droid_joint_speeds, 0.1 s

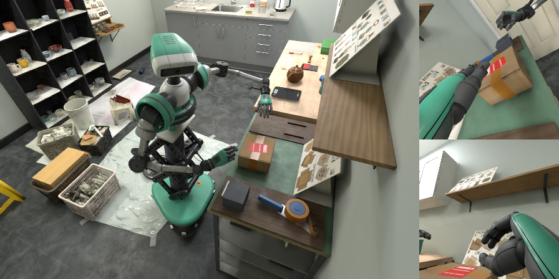R joints -15 23 -7 119 138 -31 -84, 479 -76 1015, 44 86 -26, 54 -2 84, 14, tips 15 32 124, 24 61 125, 6 61 126, -10 40 66, -22 39 60. L joints 30 75 -30 88 134 -68 -84, 522 335 986, 11 -33 -94, -27 90 -35, 30, tips 56 -104 75, 27 -144 97, 4 -153 102, -17 -140 104, -40 -123 85. Torso joints 321. Base. Camera 785 -940 1930, -34 66 -67, 90 43 -4

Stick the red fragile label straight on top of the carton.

[0.01, 0.00, 0.00, -0.01, 0.00, -0.01, 0.00, 0.86, 0.000, 0.000, 0.000, 0.000, 0.000, 0.000, 0.000, 0.000, 0.000, 0.000, 0.000, 0.000, 0.000, 0.000, 0.000, 0.10, 0.04, -0.06, -0.03, 0.01, -0.07, -0.07, 0.70, 0.000, 0.000, 0.000, 0.000, 0.000, 0.000, 0.000, 0.000, 0.000, 0.000, 0.000, 0.000, 0.000, 0.000, 0.000, 0.001, 0.000, 0.000, 0.00]
